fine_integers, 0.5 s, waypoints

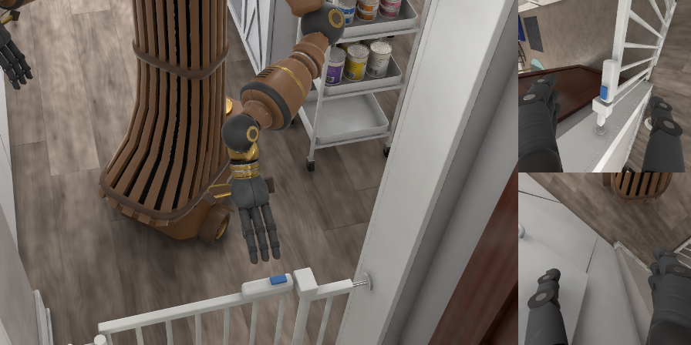R 348 -237 837, 0 0 -100, 0 100 0, 126, tips 0 -75 145, 23 74 147, 0 74 147, -23 74 147. L 491 588 854, 42 43 -80, -56 -57 -60, 126, tips 0 76 145, 23 -74 147, 0 -74 147, -23 -74 147. Camera 1265 957 2075, -59 -28 -76, -49 87 5
34751,-23672,83685,-4,-31410,7,12610,0,-7529,14510,2303,7361,14675,0,7361,14675,-2303,7361,14675,49113,58774,85370,-23426,9569,-3190,12610,0,7566,14479,2303,-7405,14655,0,-7405,14655,-2303,-7405,14655

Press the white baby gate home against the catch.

34785,-23673,83677,-3,-31414,3,12610,0,-7528,14510,2303,7360,14675,0,7360,14675,-2303,7360,14675,47005,56521,88382,-23815,9757,-2963,12610,0,7490,14513,2303,-7408,14653,0,-7408,14653,-2303,-7408,14653
